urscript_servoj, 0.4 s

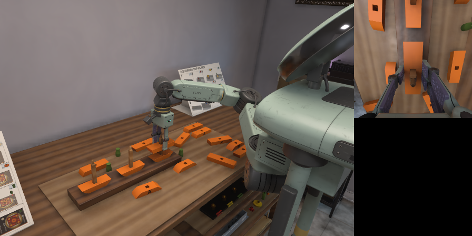R joints 53 107 -74 110 -69 98 -27, 658 44 109, 0 0 -100, 100 -3 0, 37. Torso joints 590. Base. Camera -35 686 654, 63 -66 -41, -71 -71 6
servoj([0.9196, 1.8593, -1.2944, 1.9232, -1.1988, 1.7183, -0.4674])
rq_move(176)
set_torso([0.590])
set_base([0.000, 0.000, 0.0000])

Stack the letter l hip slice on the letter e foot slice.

servoj([0.9257, 1.8236, -1.3425, 1.9634, -1.2477, 1.6761, -0.4561])
rq_move(195)
